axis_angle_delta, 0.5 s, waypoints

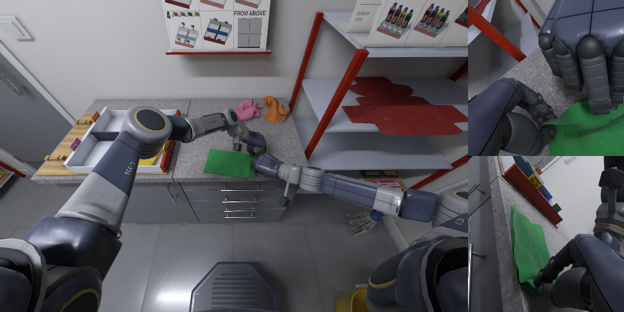R 500 -92 34, 42 25 -87, 40 81 42, 0, tips 13 38 126, 22 45 124, 8 49 125, -10 43 56, -22 41 51. L 586 -99 26, 1 -5 -100, -9 99 -5, 0, tips 17 -42 122, 23 -55 125, 7 -54 124, -10 -43 56, -22 -42 51. Base. Head 0 52. Camera 110 -1 635, 61 0 -79, 0 -100 0

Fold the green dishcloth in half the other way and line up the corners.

right position: 1.9 -2.4 -0.1; rotation: -0.84 -0.14 0.53 12.0; thumb: 0.5 3.0 -1.2; index: -0.2 -1.0 -0.5; middle: -0.4 -1.1 -0.6; ring: 0.0 0.0 0.0; little: 0.0 0.0 0.0
left position: 2.1 -2.3 -0.2; rotation: 0.00 -0.02 1.00 5.2; thumb: 0.1 -1.7 -0.7; index: -0.2 1.1 -0.4; middle: -0.1 0.8 -0.4; ring: 0.0 0.0 0.0; little: 0.1 0.0 0.0
base: 0.0 0.0 0.0
